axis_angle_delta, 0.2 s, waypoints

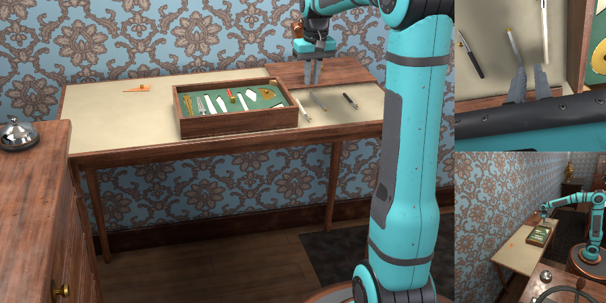R 646 -230 77, 1 1 -100, 29 96 1, 14. Camera -411 651 688, 74 -42 -53, -50 -87 -2

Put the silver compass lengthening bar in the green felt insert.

position: -1.1 -2.2 -2.4; rotation: -0.75 0.33 0.58 1.0
